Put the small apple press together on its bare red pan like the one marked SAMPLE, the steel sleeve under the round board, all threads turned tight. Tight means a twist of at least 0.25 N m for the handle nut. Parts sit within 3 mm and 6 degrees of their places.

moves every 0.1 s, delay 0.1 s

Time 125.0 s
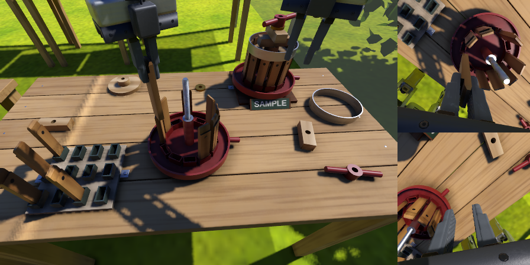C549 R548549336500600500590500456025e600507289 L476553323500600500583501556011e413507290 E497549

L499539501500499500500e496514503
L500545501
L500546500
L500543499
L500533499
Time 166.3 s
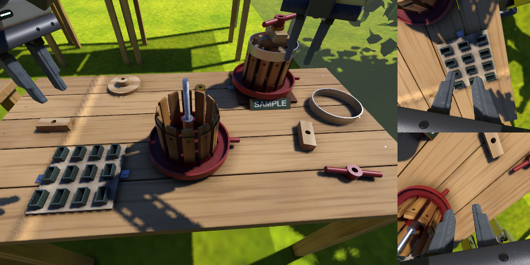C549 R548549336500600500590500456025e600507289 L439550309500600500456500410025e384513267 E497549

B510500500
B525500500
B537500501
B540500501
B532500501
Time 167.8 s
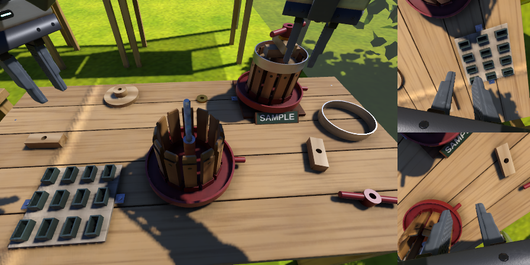C549 R552554338500600499592500460034e602509288 L439550309500600500456500410025e384513267 E497549

R533534513500491500500
R534535513500490500500
R534535514500490500500
R534536514501491500500e509513494
R534536514501491500500
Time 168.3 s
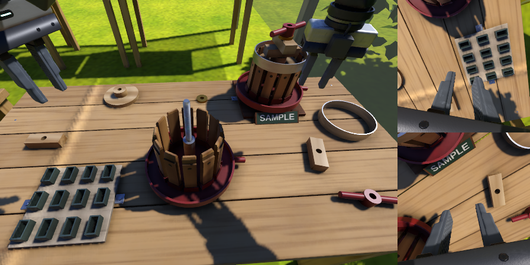C549 R572575346500600500598500479034e608519285 L439550309500600500456500410025e384513267 E497549

R535536513500490500500
R535536514500490500500
R534536514501490500500
R534535514501490500500
R534535514500491500500
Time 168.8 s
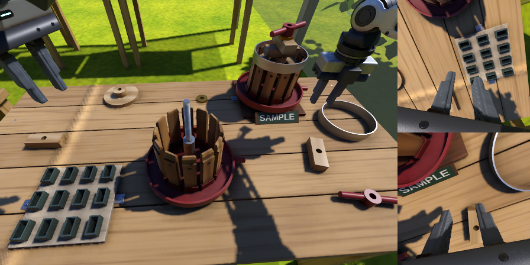C549 R589592353499600500600501495034e610527285 L439550309500600500456500410025e384513267 E497549

R533534514500491500500
R529531512501492499500
R524525510501494499500
R514514506
R505505502
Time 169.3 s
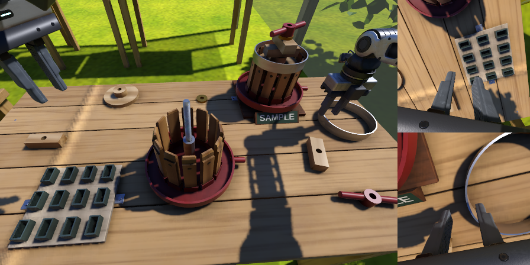C549 R603607359500600499600500507034e606535289 L439550309500600500456500410025e384513267 E497549

hold
hold
R500505502
R500511504e493503507
R500515503
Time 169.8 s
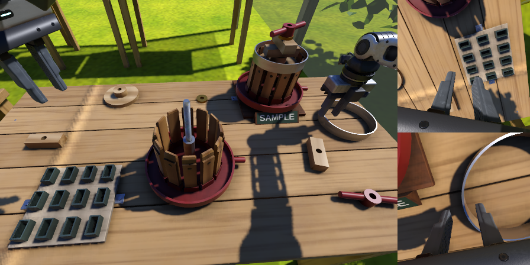C549 R603610360500600500600500507034e604536290 L439550309500600500456500410025e384513267 E497549

R501514502
R500510501
R500504500
R500501500
hold
R500500500500500500466
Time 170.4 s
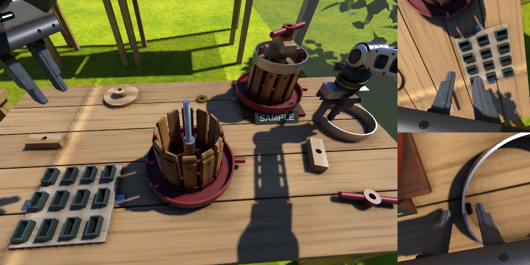C549 R603614360500600500600500507034e603538291 L439550309500600500456500410025e384513267 E497549

hold
hold
hold
R500498500
R497489497500501500500
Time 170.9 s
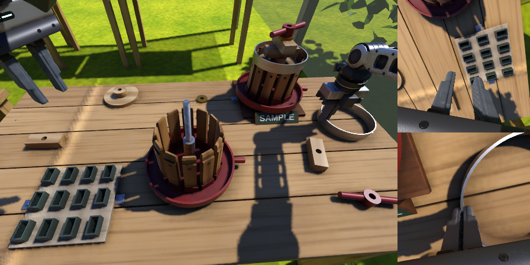C549 R603614360500600500600500507003e603538291 L439550309500600500456500410025e384513267 E497549

R492479493500504500500
R485468485500510500500
R477462477500514500500
R474460474500516499500e519478478
R473460473500516499500e515480481
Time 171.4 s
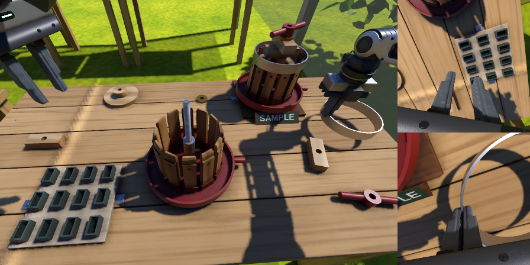C549 R594598351499600500599501488003e612530282 L439550309500600500456500410025e384513267 E497549

R472461473499516499500e511483484
R471461474499517500500
R470462475499517500500
R468463476499517499500
R465464479499516499500
